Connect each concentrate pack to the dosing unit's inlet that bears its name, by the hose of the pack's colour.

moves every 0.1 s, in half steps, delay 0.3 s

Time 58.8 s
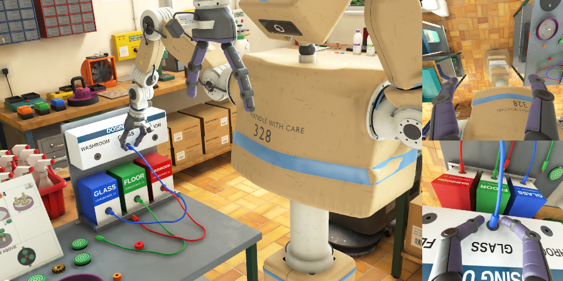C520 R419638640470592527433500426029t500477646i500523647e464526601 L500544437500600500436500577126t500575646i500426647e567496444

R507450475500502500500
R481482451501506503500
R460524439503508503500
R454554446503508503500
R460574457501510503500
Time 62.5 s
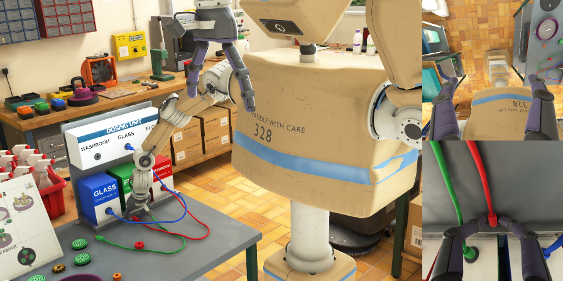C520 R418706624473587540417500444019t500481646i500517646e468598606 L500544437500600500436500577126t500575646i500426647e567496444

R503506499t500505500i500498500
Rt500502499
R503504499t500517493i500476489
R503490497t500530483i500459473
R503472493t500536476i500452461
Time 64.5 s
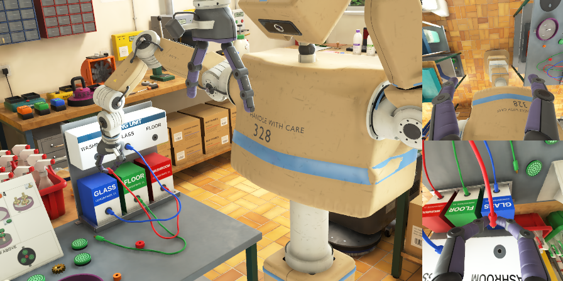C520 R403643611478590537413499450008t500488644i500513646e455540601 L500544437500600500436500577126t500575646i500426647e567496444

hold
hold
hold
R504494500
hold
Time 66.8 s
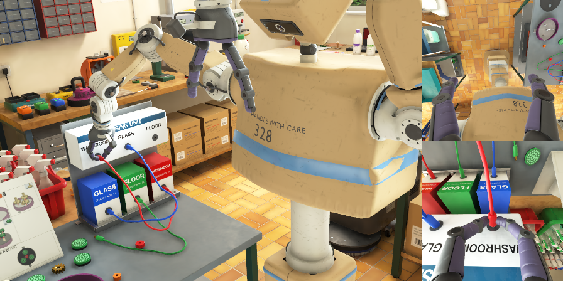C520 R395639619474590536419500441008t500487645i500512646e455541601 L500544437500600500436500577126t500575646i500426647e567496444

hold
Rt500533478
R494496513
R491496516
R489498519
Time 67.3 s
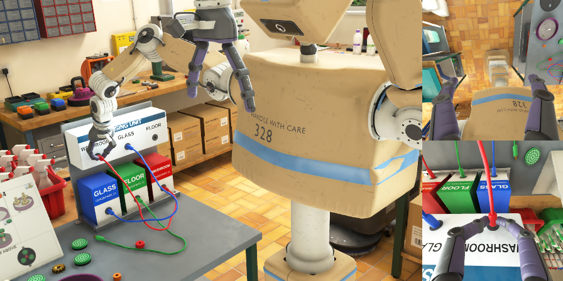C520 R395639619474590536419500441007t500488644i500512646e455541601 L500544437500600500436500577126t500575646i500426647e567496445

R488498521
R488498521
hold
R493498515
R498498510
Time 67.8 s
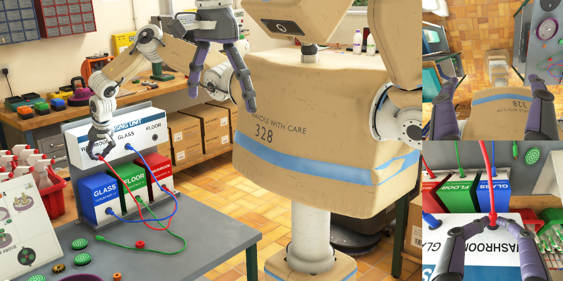C520 R395639619475590535419500441007t500489644i500512646e455542601 L501544436500600500436500577126t500575646i500426647e567496444

R499498511
R499498511
hold
hold
R496498514
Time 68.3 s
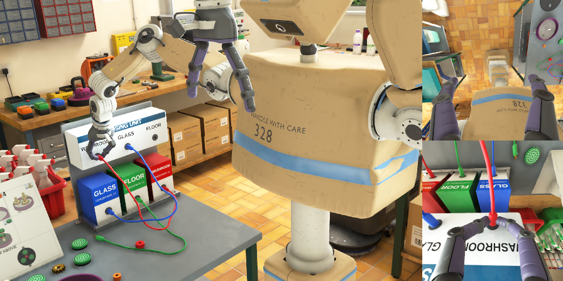C520 R395639619474590535419500441007t500489644i500513646e455541602 L500544437500600500436500577126t500575646i500426647e567496445

R493500519
R490500522
R488500525
R488500525
hold
R497498512
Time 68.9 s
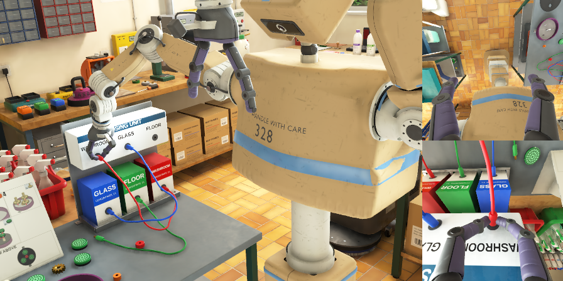C520 R395639619475590535419500441007t500489644i500512645e455542602 L501544436500600500436500577126t500575646i500426647e567496445

R501498507
R504500506
hold
hold
hold
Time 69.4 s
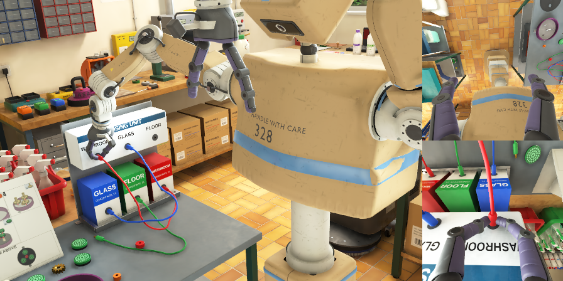C520 R394639620474590536419500441007t500489644i500512645e455541602 L500544437500600500436500577126t500575646i500426647e567496445

R505498503
R506498501
R507498499
hold
hold
Rt500518491i500472485
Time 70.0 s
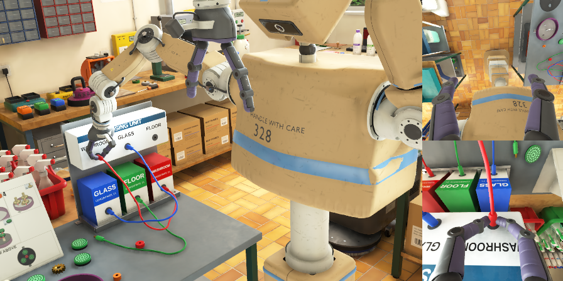C520 R394639620474589536419500441007t500489644i500512645e455541602 L500544438500600500436500577126t500575646i500426647e567496445

Rt500501500i500499500
Rt500498500i500502500
R506498501t500496500i500503500
Rt500492500i500507500
Rt500489501i500508500
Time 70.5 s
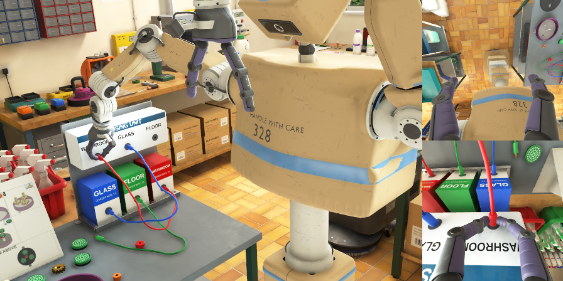C520 R395639620474589536419500441011t500487645i500515646e455541602 L500544437500600500436500577126t500575646i500426647e567496444

Rt500493501i500508500
Rt500497501i500504500
Ri500501501
Re505520513
Ri500499500e510530522
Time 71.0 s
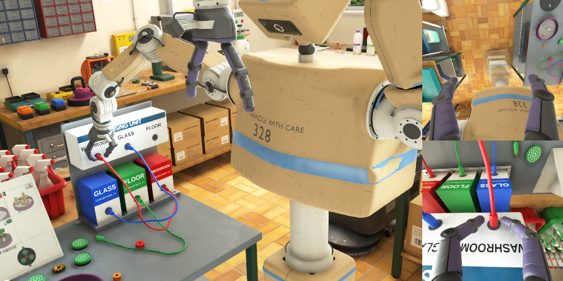C520 R395639620474589536419500441030t500477645i500523646e455541602 L500544437500600500436500577126t500575646i500426647e567496444

Re510534522
Re510538522
Re509538519
Re505532513
R506496501e504528511
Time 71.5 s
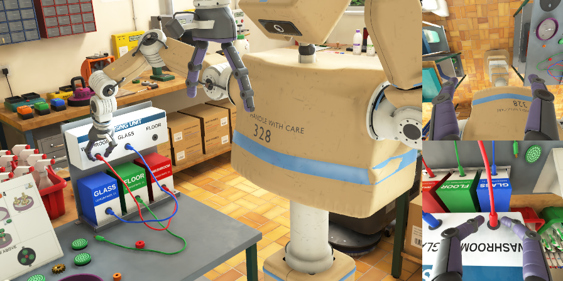C520 R395639620474590536419500441029t500477646i500523646e457545605 L500544437500600500436500577126t500575646i500426647e567496444

R507486499e504514506
R507472494
R509454484
R510444474500498500500
R495468458502494501500e486496487
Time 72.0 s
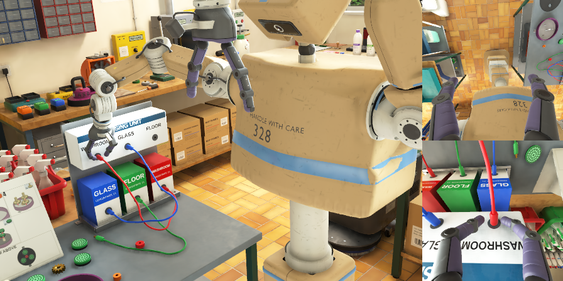C520 R395638620474589536419500441029t500477646i500523646e460552609 L500544437500600500436500577126t500575646i500426647e567496444

R478508443502490501500e470528479
R473540439500488500500e467582485
R481566451499488502500e481628493 Le496502500
R492588459501486503500
R503596466503484503500
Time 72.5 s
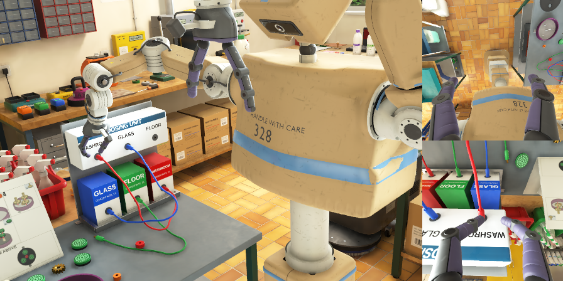C520 R391634607471589535423501436029t500477646i500523646e456556607 L500544437500600500436500577126t500575646i500426647e567496444

R509600471501484503500
R513600477500484504500
R516606481500484504500
R516604483501484503500
R515600483501484503500
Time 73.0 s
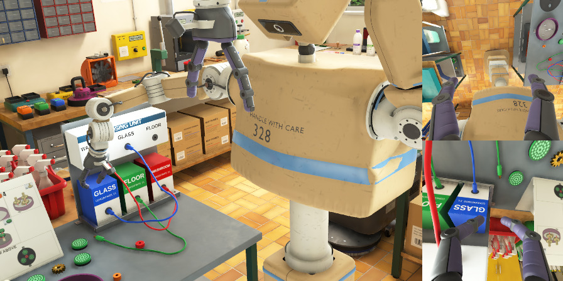C520 R391662599466589532433501426029t500477646i500523646e457580605 L500544437500600500436500577126t500575646i500426647e568496444

R515598476500484504500
R514584475500486504500
R510560478
R506536483499496502500
R502512490
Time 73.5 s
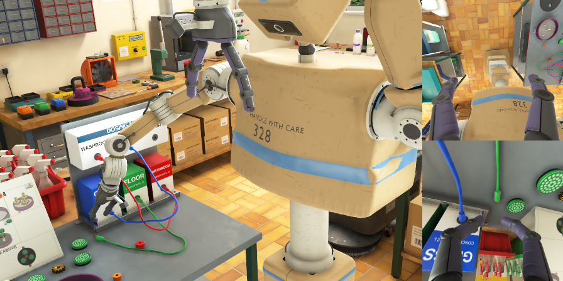C520 R395690593461588528443501418029t500477646i500523646e462596602 L500544437500600500436500577126t500575646i500426647e567496444

hold
hold
R503496499499500502500
R503496499
hold
hold
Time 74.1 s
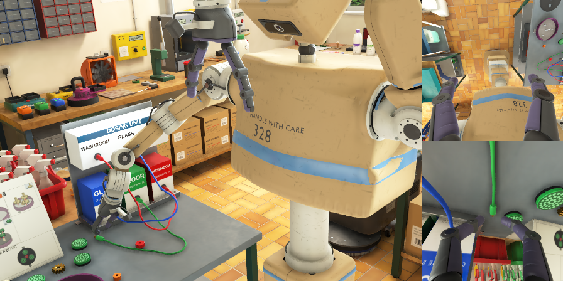C520 R395695591460588527445500417029t500477646i500523646e462600600 L500544437500600500436500577126t500575646i500426647e567496444

hold
hold
R502494501
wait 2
R502498501
R498504504
R492512507
R486522511
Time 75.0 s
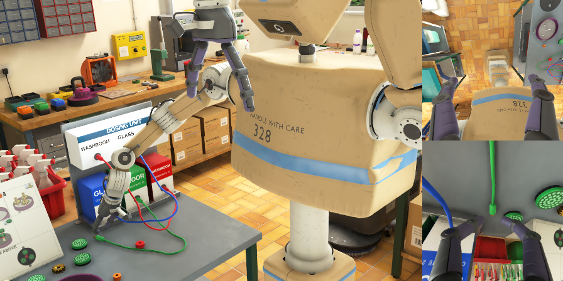C520 R395695591459587527445500417029t500477646i500523646e462600600 L500544437500600500436500577126t500575646i500426647e567496444

R483530512
R490528508
R498522504
R502516501
R503510499t500504500i500496500
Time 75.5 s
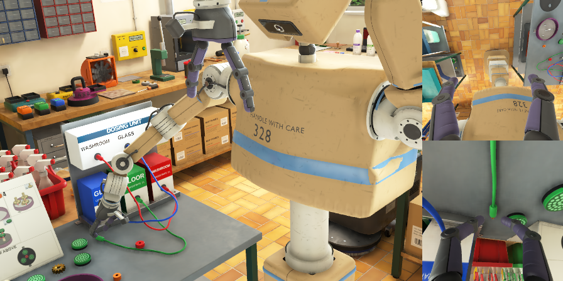C520 R391700593460588526445500417029t500477646i500523646e461604595 L500544437500600500436500577126t500575646i500426647e567496444

R504508500
R504506500t500504500i500496500
Rt500504500i500496500
Ri500496500
R503502497t500504500i500496500
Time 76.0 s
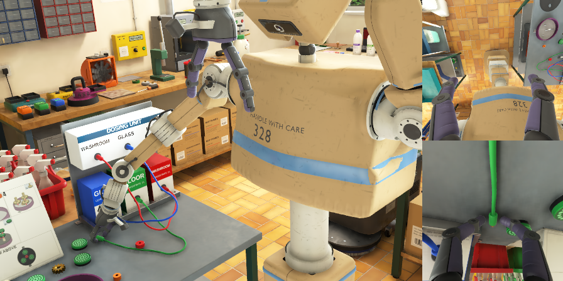C520 R390706594459587527445500417023t500480646i500520646e461608591 L500544437500600500436500577126t500575646i500426647e567496444

Rt500504500i500496500
Rt500504500i500496500
Rt500504500i500496500
Rt500505500i500496500
Rt500506498i500491497
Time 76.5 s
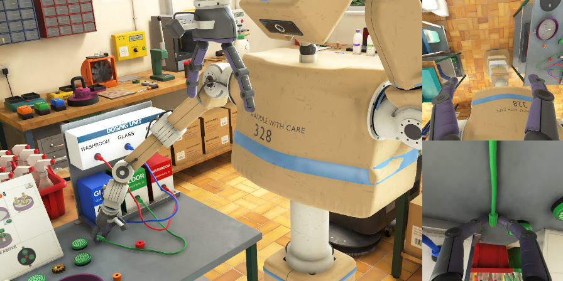C520 R390706594459587527445500417015t500483646i500515646e461608590 L500544437500600500436500577126t500575646i500426647e567496444

R506490496t500520490i500471484
R508472493t500532480i500456468
R508444493t500533479i500455465
R510422487500502500500t500527484i500461473
R511406481500504500500t500522488i500466479
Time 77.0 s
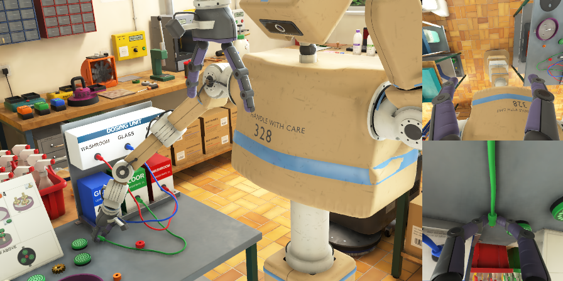C520 R391704593460587527445500417009t500486645i500512646e462606593 L500544437500600500436500577126t500575646i500426647e567496444

R513398477498506499500t500526486i500461475
R524396476499508497500t500529483i500458470
R540402475498508495500t500532480i500454464
R554408474496510494500t500533479i500453462e486456511
R564414477496512494500e479442508
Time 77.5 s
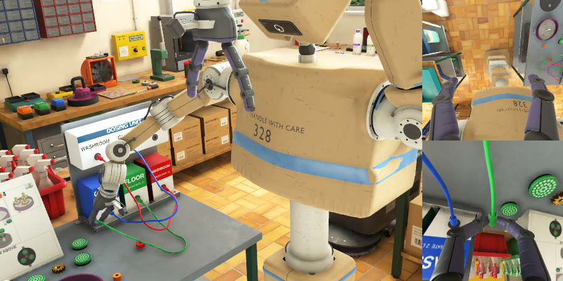C520 R394682589460588527442499418008t500487645i500512646e460594603 L500544437500600500436500577126t500575646i500426647e567496444

R572418487496512494500e478418510
R578424503496514494500e481384513
R581440524495514491500
R585450544492514488500
R589458556492514488500
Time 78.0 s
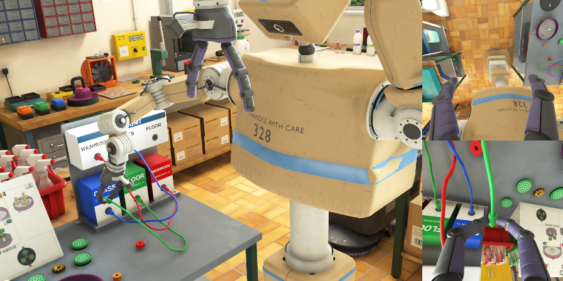C520 R407661583465590527436499423008t500488645i500512646e457579606 L500544437500600500436500577126t500575646i500426647e567496444

R586462566492516490500
R581468573493512492500
R577472577495508496500
R571476579t500531481i500455465
R570480583498502499500t500526485i500461473
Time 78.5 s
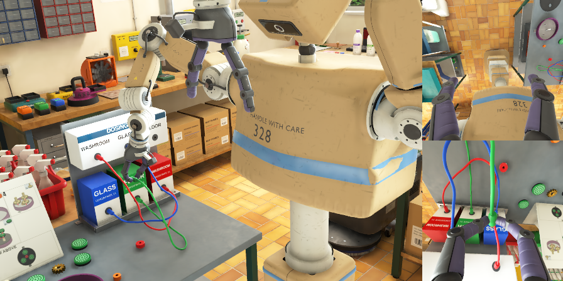C520 R432648597476594526426500433008t500488645i500512646e463533605 L500544437500600500436500577126t500575646i500426647e567496444

R564482587t500520490i500467481e554464507
R559480591503502499500t500515494i500475487
R545478598505500503500
R532480598506500505500
R516482600508500506500
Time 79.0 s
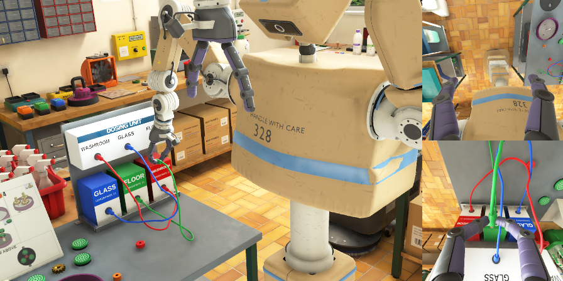C520 R450643620478594525424499435008t500487645i500512646e479521608 L500544437500600500436500577126t500575646i500426647e567496444

R501484593508502506500
R481486579506502505500
R468490565505502503500
R471494544504502502500
R480496528
